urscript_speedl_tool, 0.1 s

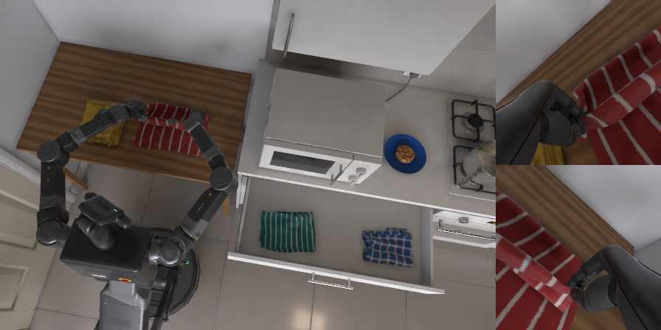R -179 1580 775, -4 100 -2, 7 2 100, 0, tips 12 39 124, 23 49 125, 5 55 126, -10 43 56, -22 42 51. L -436 1580 808, 4 100 -2, -25 -2 -97, 0, tips 15 -40 124, 21 -53 126, 3 -52 126, -13 -47 122, -28 -49 109. Base. Camera 2441, 5 94 34, 100 -5 0

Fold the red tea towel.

speedl(in_tool([0.012, -0.055, 0.062, 0.35, -0.07, 0.05]), a=5) # right
rq_move(255) # right
set_thumb([0.000, 0.000, 0.000]) # right
set_index([0.000, 0.000, 0.000]) # right
set_middle([0.000, 0.000, 0.000]) # right
set_ring([0.000, 0.000, 0.000]) # right
set_little([0.000, 0.000, 0.000]) # right
speedl(in_tool([-0.010, 0.058, 0.053, -0.32, -0.03, -0.01]), a=5) # left
rq_move(255) # left
set_thumb([0.000, 0.000, 0.000]) # left
set_index([0.000, 0.000, 0.000]) # left
set_middle([0.000, 0.000, 0.000]) # left
set_ring([0.000, 0.000, 0.000]) # left
set_little([0.000, 0.000, 0.000]) # left
set_base([0.000, 0.000, 0.00])
